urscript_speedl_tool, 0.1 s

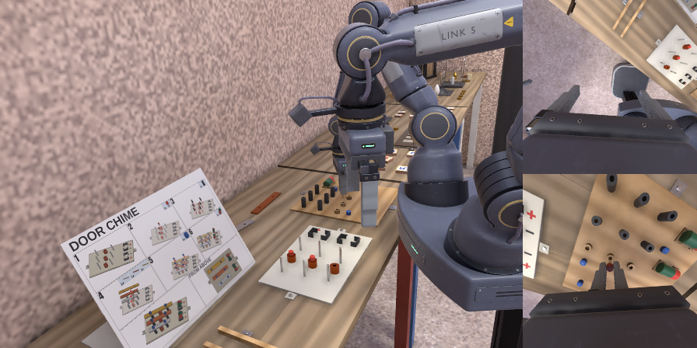R 218 589 1253, 0 100 0, 1 0 100, 12. L 127 292 578, 0 100 0, 2 0 100, 110. Base. Camera 651, -3 38 93, 100 9 0

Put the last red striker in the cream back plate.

speedl(in_tool([0.033, -0.135, -0.129, 0.00, 0.00, 0.00]), a=5) # right
rq_move(254) # right
speedl(in_tool([0.000, 0.000, 0.000, 0.00, 0.00, 0.00]), a=5) # left
rq_move(0) # left
set_base([0.000, 0.000, 0.00])
